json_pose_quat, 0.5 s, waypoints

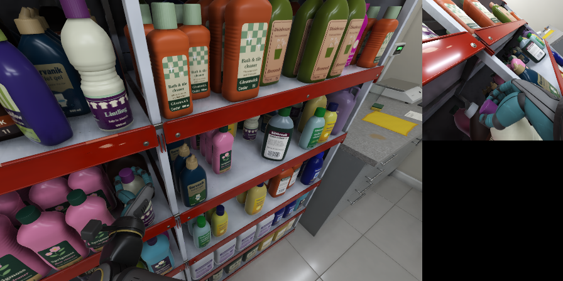R 215 494 1248, 41 90 11, 91 -41 -4, 25, tips 13 20 105, 20 57 105, 5 57 106. Base. Head 23 36. Camera 19 194 1573, 74 31 -59, 39 -92 0
{"arm": {"position": [0.215, 0.494, 1.248], "rotation": [0.415, -0.569, -0.351, -0.618], "gripper": 0.025, "thumb": [0.013, 0.020, 0.105], "index": [0.020, 0.057, 0.105], "middle": [0.005, 0.057, 0.106]}, "base": [0.000, 0.000, 0.000], "head": [0.397, 0.636]}

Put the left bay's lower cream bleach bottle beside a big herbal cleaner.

{"arm": {"position": [0.215, 0.494, 1.268], "rotation": [0.410, -0.570, -0.352, -0.619], "gripper": 0.010, "thumb": [0.014, 0.038, 0.099], "index": [0.019, 0.048, 0.103], "middle": [0.005, 0.047, 0.102]}, "base": [0.000, 0.000, -0.001]}
